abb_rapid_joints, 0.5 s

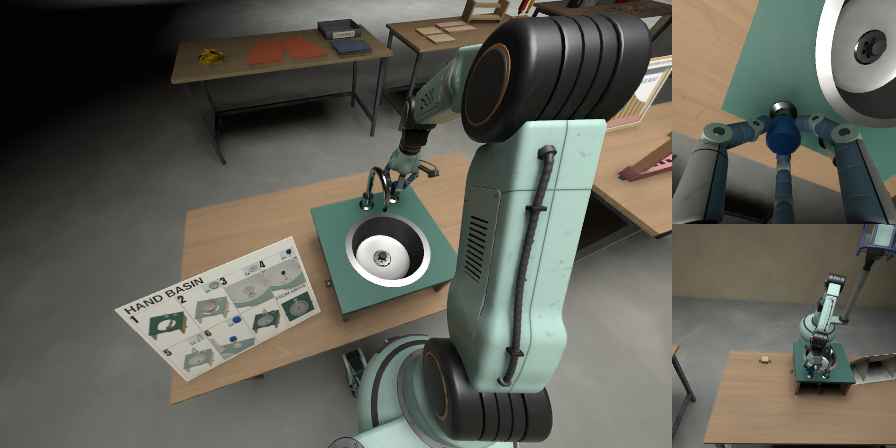R joints 17 27 95 3 51 -109, 484 -150 240, -1 1 -100, 0 100 1, 31, tips 0 -23 146, 19 11 146, -21 12 146. Torso joints 285. Base. Camera 41 190 784, 54 -16 -83, -28 -96 0
MoveAbsJ [17.0,26.9,95.5,2.9,51.4,-108.9], vmax, fine, tool0;
g_MoveTo 30.6;
Set_thumb [0.0,-23.5,145.9];
Set_index [19.5,11.2,146.0];
Set_middle [-20.9,11.6,145.8];
Set_torso [284.9];
Set_base [0.0,0.0,0.0];

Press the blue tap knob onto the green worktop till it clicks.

MoveAbsJ [16.9,27.8,95.6,2.9,50.3,-108.8], vmax, fine, tool0;
g_MoveTo 16.1;
Set_thumb [0.0,-5.6,137.6];
Set_index [-3.0,-2.7,133.0];
Set_middle [2.1,-0.4,132.8];
Set_base [0.0,-0.2,0.0];
